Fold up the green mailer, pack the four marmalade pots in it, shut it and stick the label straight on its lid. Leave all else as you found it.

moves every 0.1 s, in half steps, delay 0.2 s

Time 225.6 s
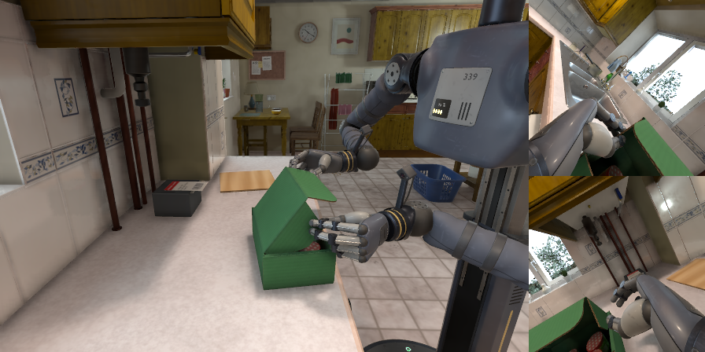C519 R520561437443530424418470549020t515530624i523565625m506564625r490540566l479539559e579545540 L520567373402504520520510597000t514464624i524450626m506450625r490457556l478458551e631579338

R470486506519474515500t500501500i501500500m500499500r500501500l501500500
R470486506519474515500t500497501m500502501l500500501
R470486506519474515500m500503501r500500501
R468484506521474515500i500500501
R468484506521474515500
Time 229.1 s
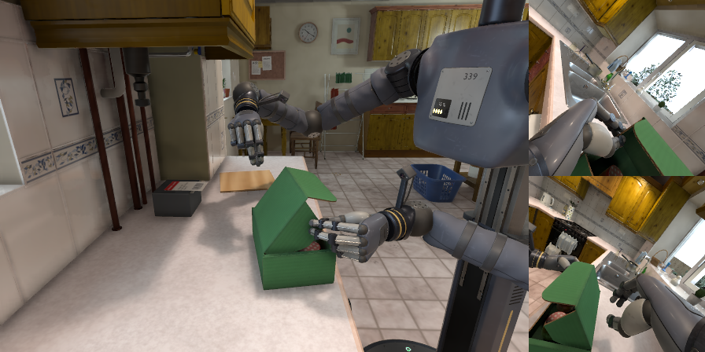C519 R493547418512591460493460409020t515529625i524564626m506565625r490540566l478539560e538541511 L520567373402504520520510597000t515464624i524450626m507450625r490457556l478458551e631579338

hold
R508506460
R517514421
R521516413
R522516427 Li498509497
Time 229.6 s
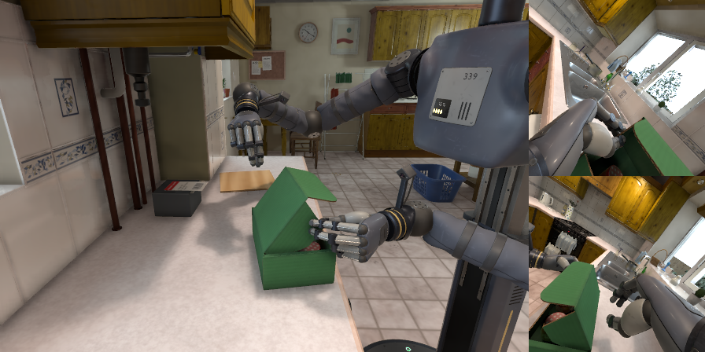C519 R494548413512591459493460409020t515529625i524564626m506565625r490540566l478539560e536543506 L520567373402504520520510597000t515464624i524449626m507450625r490457556l478458551e631579338

R523516449
R524516467
R525518483 Li496511496
R526518496
R526518504
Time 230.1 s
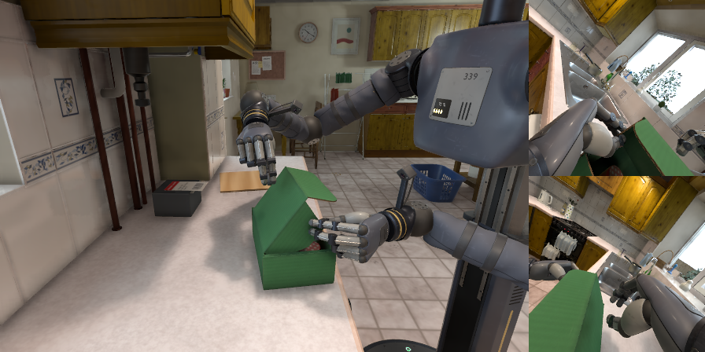C519 R500552397512591460493460409020t515529625i524564626m506565625r490540566l478539560e536546500 L520567373402504520520510597000t515463624i525449626m507449626r490457556l478458551e631579338

R522518507
R512510507
hold
hold
Rt504496501 Lt502487496i498508497
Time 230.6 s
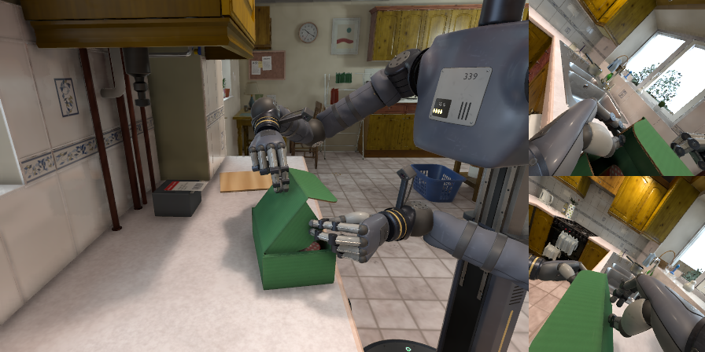C519 R505556398511591459493460409018t512532624i524564626m506565625r490540566l478539560e538548503 L521567373402504520520510597000t515463624i524449626m507449626r490457556l478458551e631579337

R502506502t504495501 L496500506t501496499i499503499m500501500
Rt505495501 Lt500501500i500499500m500499500
Rt505494501 Lt500502500i500495501m500497500
Rt506494502 Lt500502499m500496500
Rt506493502 L504498504t501503499i500496500m500495500
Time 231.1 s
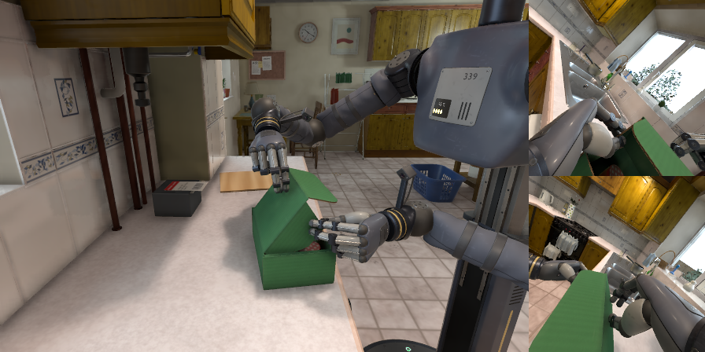C519 R505556398511591459493460409018t513532623i524564626m506565625r490540566l478539560e538548503 L520567373402505520521510597003t514466625i524449626m507448625r490457556l478458551e631579338

L544496507t501510500i501484499m500487500r500502503l501502502
Rt505492501 L578492509498502500500t501508500i501482499m500489500r500501503l500501503
L564490502492510498500t500503500i500485496r500502506l501502506
L525490489488520493500t500498500i500496499l500501504e516468433
L497492476487528491500i500502500
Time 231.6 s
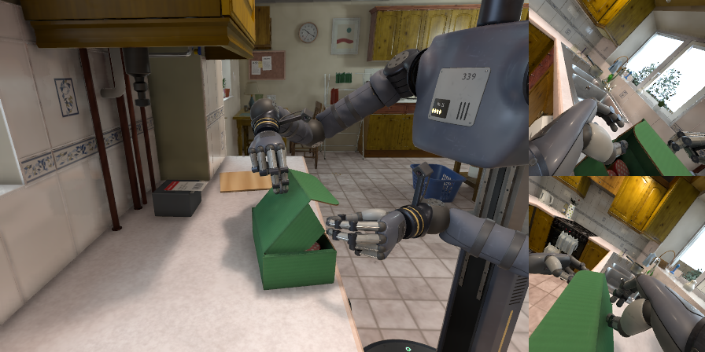C519 R505556398511591459493460409020t516530624i524564626m506565625r490540566l478539560e538548503 L532566375403507523524512596026t515475624i524432625m507435625r490458560l478460554e641576334

Rt502493502 L488492467485530491500i500504501r500500502l500500502
L488488463483530491500r500500502
L490484461483530491500r500500502
L492486463483530491500r500500502l501500501
Rt502494501 L492486469483530491500t500496500i500503500m500504500l501500502
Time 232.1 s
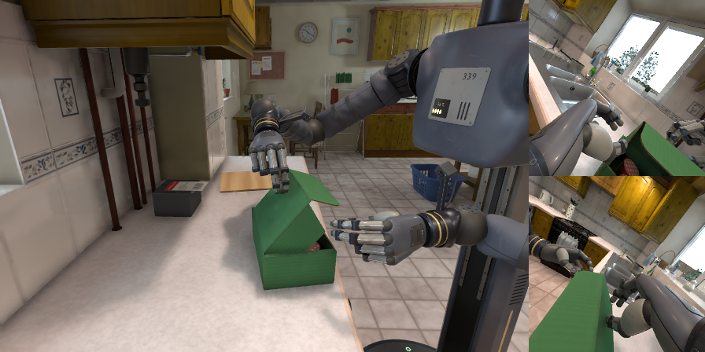C519 R505556398511591459493460409021t516529625i524564626m506565625r490540566l478539560e538548503 L530563367414520547550523583023t515472624i524434625m507435625r490459564l478461558e640560309

R506514502 L493488480480526497500t500497499i500501500m500502499l500500501
R512526503e512516501 L495488488478524503500t501492498i499503499m499504498r500500499l500500499
R516530503 L498488492477522511500t500499500i499500500m500501500r500501501l500501500
R514528503t501495501 L498488494477520515500t500496500i500502500m500503500r500500499l500500499
R508520502t500496500 L498490494475518517500t500493498i500504499m500504499r500500497l500500498
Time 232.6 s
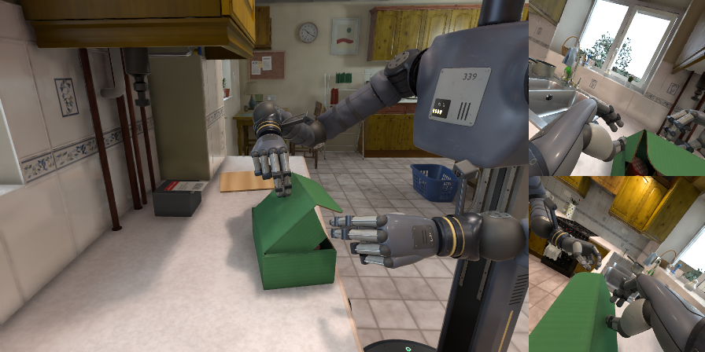C519 R507559398512590459493460409022t517528625i524564626m506565625r490540566l478539560e540550503 L529560362427531561568537563014t516466623i523437625m506438624r490460565l479461559e638544295

L498490494475518517500t500501501i501502501m500500501r500500501l500500501e499476486
Rt499496500 L498494496481514513500t500501500i500500501m500500501r500500501l501500501e499482490
L500496500487510509500t500497500i500501500m500502500r499500500l501500500
Rt498496501 L497490514491510509500t500503501i500500499m500499500r500500501l500500501e513524517
R502504500 L495484520493512510500i500499500l500500501e545574557
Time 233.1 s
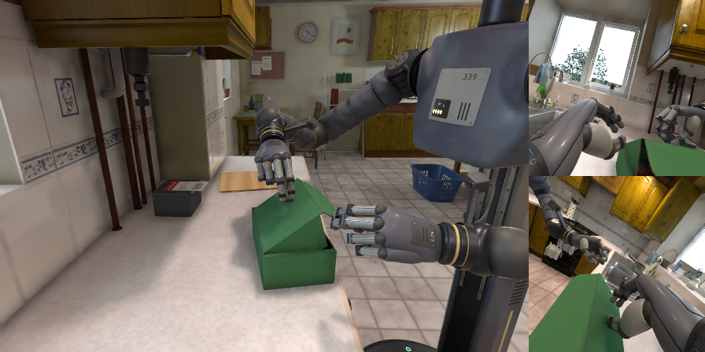C519 R508561398512591459493460409021t516528624i524564626m506565625r490540566l478539560e541551504 L529558361432534565570556543010t515464623i523439625m506440625r490460565l479461559e639539292

L498496498490506505500i500499501l500500501e572602595
Rt499497501 L497504486488502501500e570618630
L499500488490504503500e548620661
Rt500497501 L505498490490506507500e525592652
L506496494489508509500e507546587
